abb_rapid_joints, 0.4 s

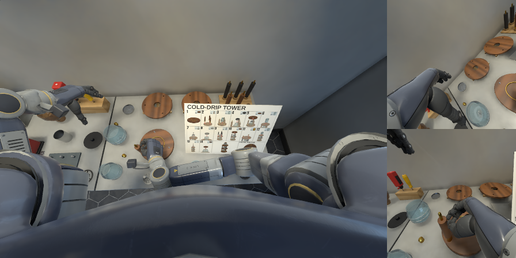R joints -20 20 -79 83 -37 -71 138, 287 225 138, 20 68 -71, 97 -24 4, 0, tips 16 47 121, 24 60 125, 6 56 124, -10 41 62, -21 40 56. L joints 97 48 -67 114 66 -84 -15, 400 371 313, 5 -1 -100, -96 26 -6, 96, tips 15 12 123, 21 -106 124, 4 -106 125, -13 -107 122, -28 -104 102. Torso joints 709. Base. Head -3 66. Camera 92 -2 767, 41 -2 -91, -5 -100 0
T_ROB_R: MoveAbsJ [-20.1,19.6,-79.1,83.1,-37.2,-71.4,138.1], vmax, fine, tool0;
T_ROB_R: g_MoveTo 0.0;
T_ROB_R: Set_thumb [15.6,46.6,120.5];
T_ROB_R: Set_index [23.7,59.5,125.4];
T_ROB_R: Set_middle [5.7,56.2,124.3];
T_ROB_R: Set_ring [-10.0,41.3,62.0];
T_ROB_R: Set_little [-21.3,39.8,56.1];
T_ROB_L: MoveAbsJ [97.1,47.9,-67.2,114.3,65.6,-83.7,-15.1], vmax, fine, tool0;
T_ROB_L: g_MoveTo 96.0;
T_ROB_L: Set_thumb [15.0,12.0,123.1];
T_ROB_L: Set_index [21.1,-105.7,124.2];
T_ROB_L: Set_middle [4.0,-106.2,125.3];
T_ROB_L: Set_ring [-12.5,-106.9,121.5];
T_ROB_L: Set_little [-28.1,-104.4,102.2];
Set_torso [709.2];
Set_base [0.0,0.0,0.0];
Set_head [-2.9,65.9];

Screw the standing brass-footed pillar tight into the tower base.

T_ROB_R: MoveAbsJ [-20.2,19.7,-79.3,83.1,-37.0,-71.1,138.1], vmax, fine, tool0;
T_ROB_R: g_MoveTo 44.0;
T_ROB_R: Set_thumb [15.0,17.9,124.6];
T_ROB_R: Set_index [23.5,76.2,125.4];
T_ROB_R: Set_middle [6.1,74.6,125.4];
T_ROB_R: Set_ring [-9.9,41.0,64.6];
T_ROB_R: Set_little [-21.4,39.9,58.4];
T_ROB_L: MoveAbsJ [97.0,47.9,-67.3,114.4,65.5,-83.7,-14.9], vmax, fine, tool0;
Set_base [-0.1,0.1,0.0];
